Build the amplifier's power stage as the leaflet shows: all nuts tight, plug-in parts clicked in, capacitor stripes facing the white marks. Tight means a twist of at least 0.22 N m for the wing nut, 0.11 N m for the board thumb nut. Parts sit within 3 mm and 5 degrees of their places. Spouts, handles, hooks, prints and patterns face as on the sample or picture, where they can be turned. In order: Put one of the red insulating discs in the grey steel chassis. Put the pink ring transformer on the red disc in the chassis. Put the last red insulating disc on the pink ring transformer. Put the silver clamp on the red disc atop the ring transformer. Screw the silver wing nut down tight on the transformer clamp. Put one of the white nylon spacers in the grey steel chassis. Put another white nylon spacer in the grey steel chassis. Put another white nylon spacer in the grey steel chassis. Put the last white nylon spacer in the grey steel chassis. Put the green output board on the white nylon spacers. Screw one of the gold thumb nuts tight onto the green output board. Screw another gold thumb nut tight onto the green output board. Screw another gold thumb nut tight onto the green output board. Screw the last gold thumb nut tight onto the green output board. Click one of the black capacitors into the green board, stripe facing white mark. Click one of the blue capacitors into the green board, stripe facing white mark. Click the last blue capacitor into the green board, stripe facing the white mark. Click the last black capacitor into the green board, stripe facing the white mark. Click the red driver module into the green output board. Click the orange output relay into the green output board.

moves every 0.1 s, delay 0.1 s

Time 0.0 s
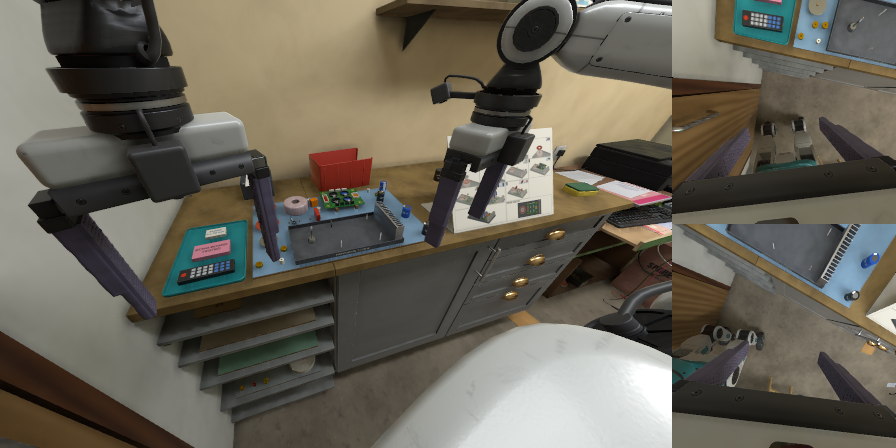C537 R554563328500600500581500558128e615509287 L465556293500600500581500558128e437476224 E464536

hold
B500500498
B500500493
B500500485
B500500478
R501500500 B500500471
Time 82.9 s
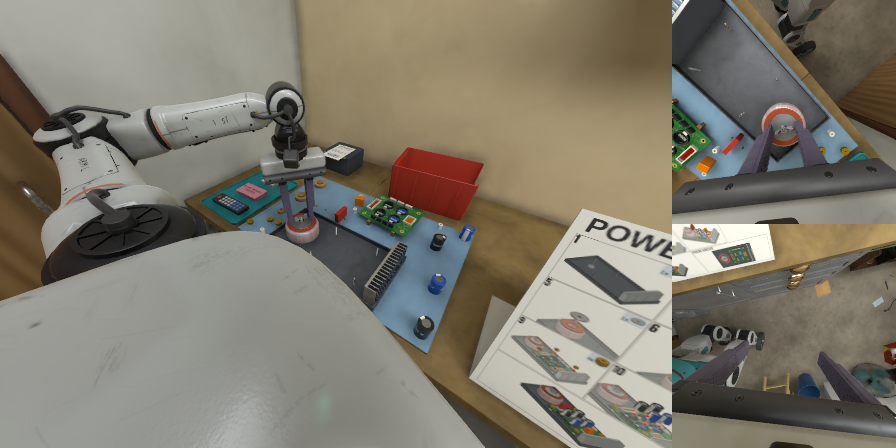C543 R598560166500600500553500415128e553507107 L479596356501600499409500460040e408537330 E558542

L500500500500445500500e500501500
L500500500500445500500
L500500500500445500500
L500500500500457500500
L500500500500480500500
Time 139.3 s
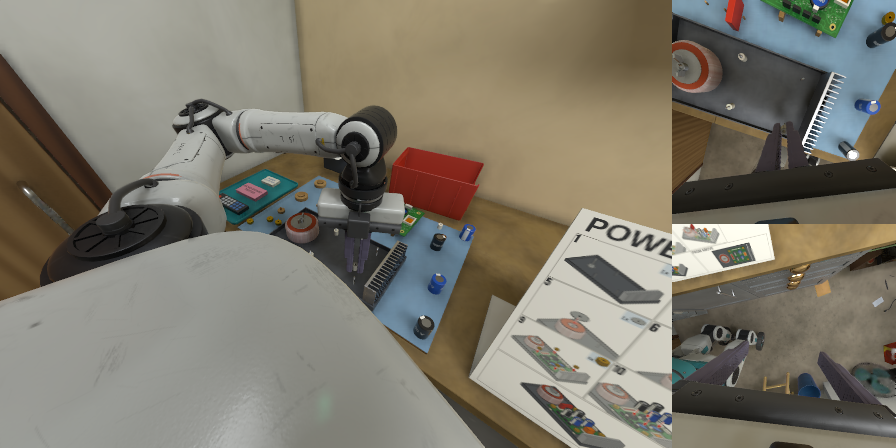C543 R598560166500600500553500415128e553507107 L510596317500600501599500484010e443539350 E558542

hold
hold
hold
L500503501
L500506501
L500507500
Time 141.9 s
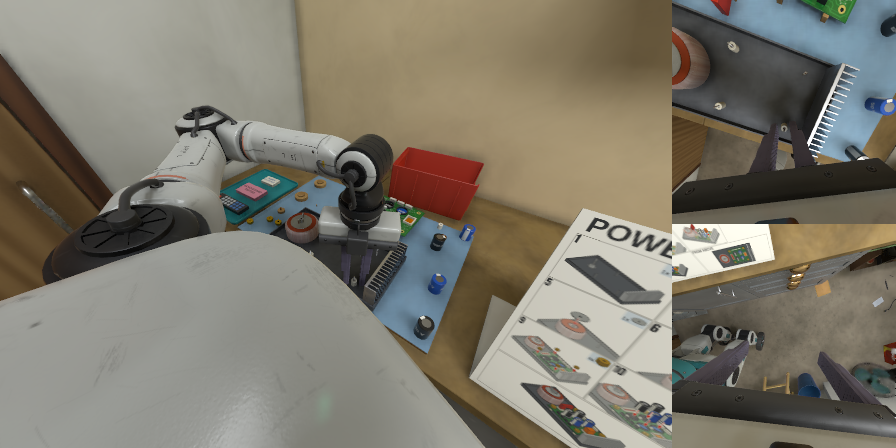C543 R598560166500600500553500415128e553507107 L510602316500600500599500484021e443541350 E558542

L511466508500499500500
L523480516500497500500
L534492525500495501500e527495505
L541500530500494501500
L543503531500494500500
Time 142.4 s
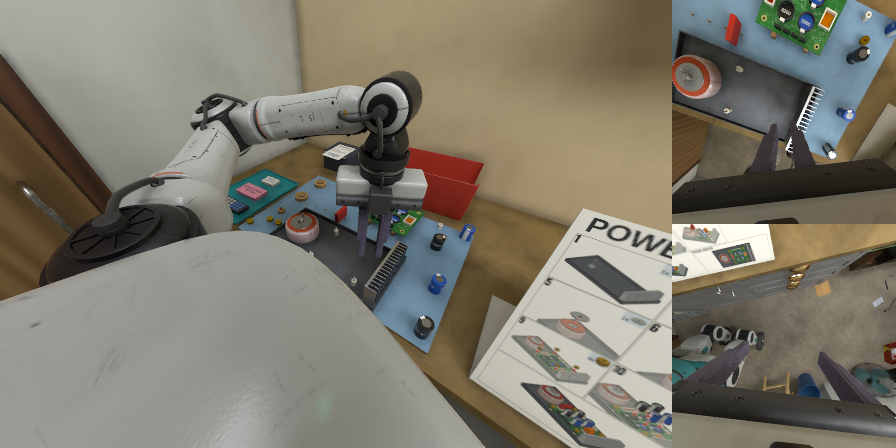C543 R598560166500600500553500415128e553507107 L520587323500600500599500489021e452537352 E558542

L543504532501493499503
L544504532501493499500
L544506532501494499500
L543510532501494499500
L542513531501494499500
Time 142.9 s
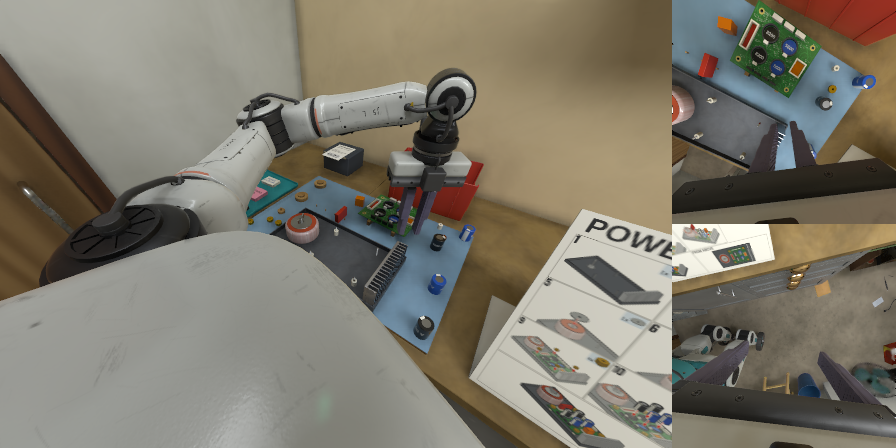C543 R598560166500600500553500415128e553507107 L541589338499600499600501500023e472538352 E558542

L542515531501494499500
L543515531501494499500
L542516530501494499500
L538517528502494499500
L525517520
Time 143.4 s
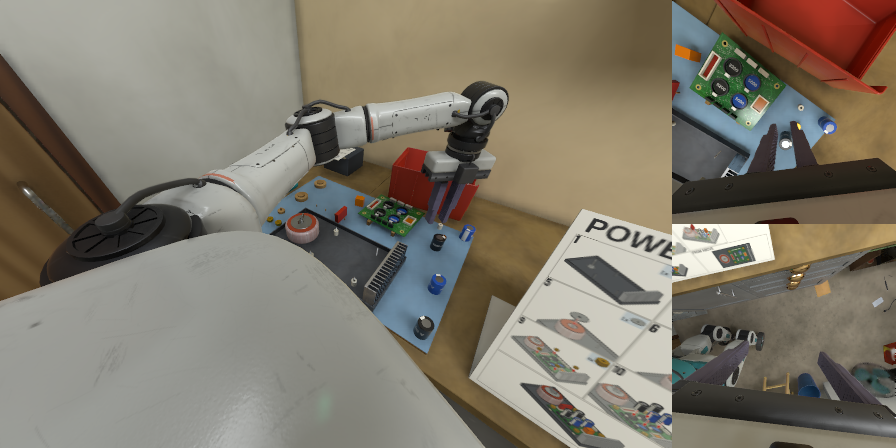C543 R598560166500600500553500415128e553507107 L564595355499600499599501511024e493540347 E558542

L513515510501498499500
L505510504
hold
hold
L500500501501500500500
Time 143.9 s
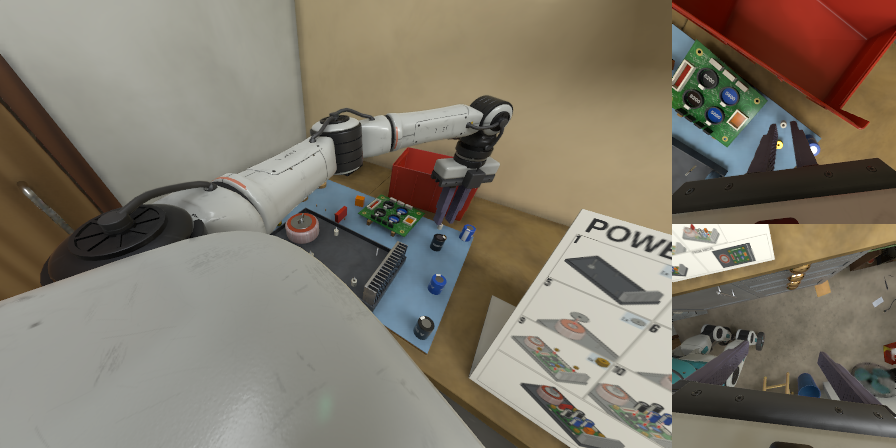C543 R598560166500600500553500415128e553507107 L574602361500600500599500516024e501541343 E558542

hold
L500503500
L499506500
L499510501
L500512501
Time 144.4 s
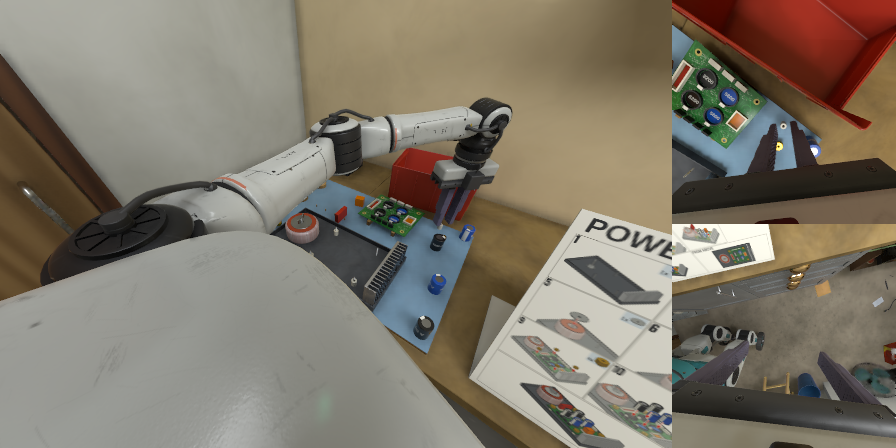C543 R598560166500600500553500415128e553507107 L574604362500600501599500516024e501542343 E558542

L500512500
L500509499
L500504500
hold
hold
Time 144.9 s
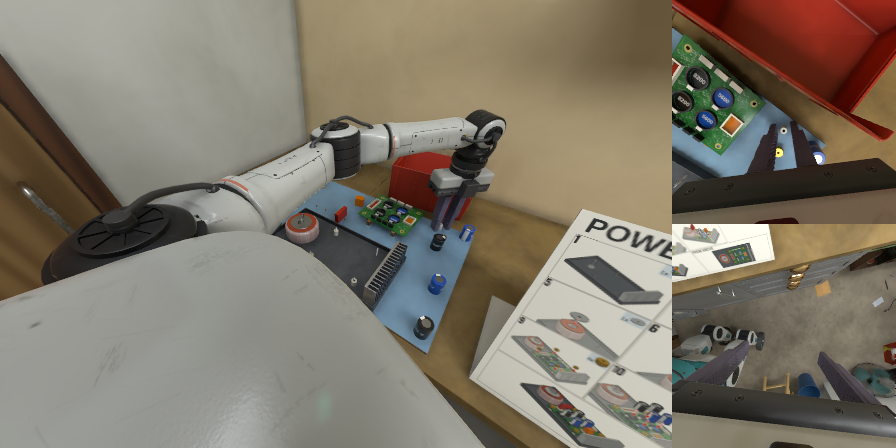C543 R598560166500600500553500415128e553507107 L574609362500600501599500516024e501544343 E558542

L500500500500500500476
hold
hold
hold
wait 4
L500493500
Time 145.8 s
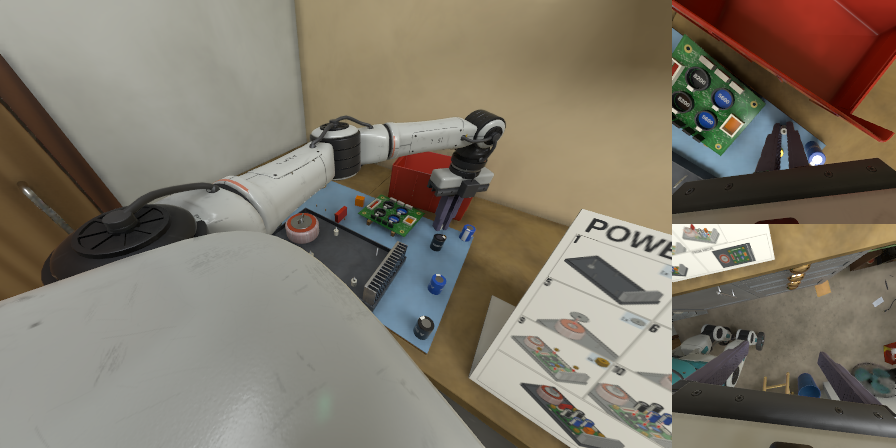C543 R598560166500600500553500415128e553507107 L574609362500600501599500516011e501544343 E558542

L498486499500499500500
L488479493500496500500
L476476487500492500500
L464478481500489500500
L456481477499487501500e456493515
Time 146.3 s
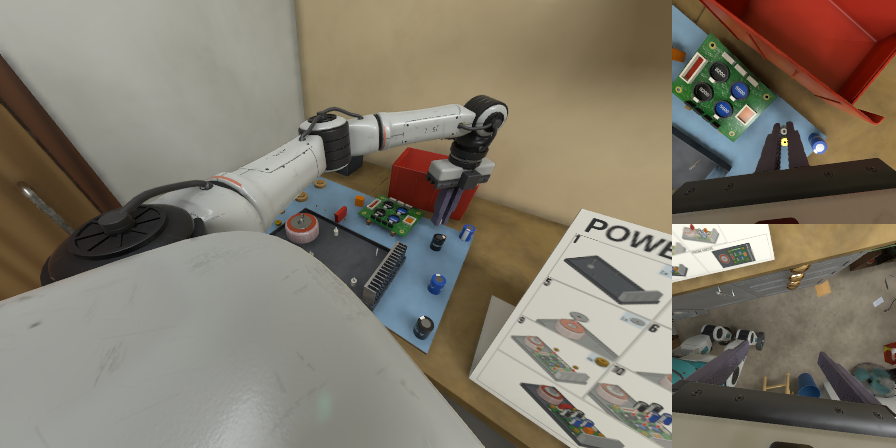C543 R598560166500600500553500415128e553507107 L568600359500600501597499522011e494541346 E558542

L453482475499485501500
L452483474499485501500
L452484474499485501500
L452488475498485501500
L454502476498486501500
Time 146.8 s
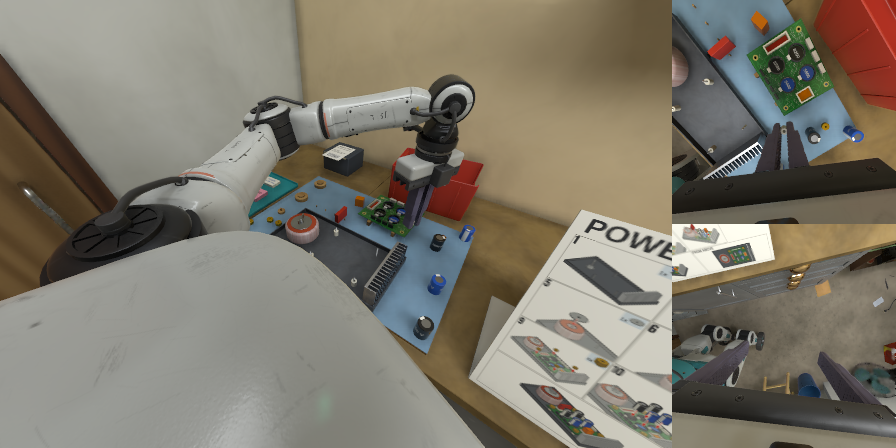C543 R598561166500600500553500415128e553507107 L543591346500600502588499547011e470539353 E558542

L459517478499487501500
L473522485499491501500
L487519493499496501500
L496511497
L499504499500499500500
